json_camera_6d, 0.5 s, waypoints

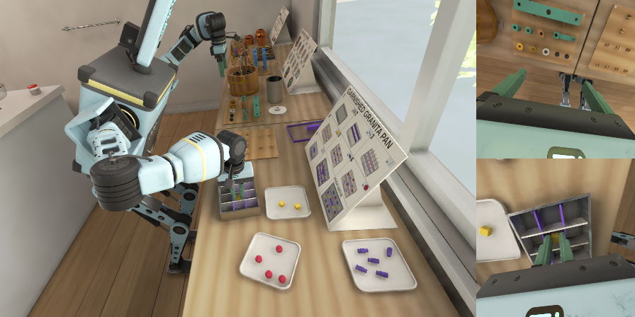R 0 124 856, 10 79 60, -99 14 -2, 16. L -69 -426 1235, 14 78 60, -4 61 -79, 110. Base. Camera 659, -13 -79 -60
{"right": {"position": [0.000, 0.124, 0.856], "rotation": [0.104, 0.595, -0.797, -0.989, 0.144, -0.021], "gripper": 0.016}, "left": {"position": [-0.069, -0.426, 1.235], "rotation": [0.990, -0.083, -0.117, -0.042, 0.614, -0.788], "gripper": 0.110}, "base": [0.000, 0.000, 0.000]}

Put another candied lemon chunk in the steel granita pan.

{"right": {"position": [0.000, 0.131, 0.862], "rotation": [0.104, 0.596, -0.796, -0.986, 0.165, -0.006], "gripper": 0.013}, "left": {"position": [-0.068, -0.426, 1.235], "rotation": [0.990, -0.083, -0.117, -0.042, 0.614, -0.788], "gripper": 0.110}, "base": [0.000, 0.000, 0.000]}
